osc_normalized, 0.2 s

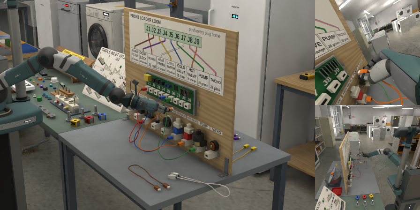R 679 555 261, 19 90 -39, 98 -19 4, 4, tips 18 34 124, 15 61 125, 7 45 62. Base. Camera 2252 -741 995, -74 58 -33, 62 78 -1

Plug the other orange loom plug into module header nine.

[0.021, 0.236, -0.037, -0.004, -0.004, 0.044, 1.00, 0.000, 0.000, 0.000, 0.000, 0.000, 0.000, 0.000, 0.000, 0.000, 0.000, 0.000, 0.000]
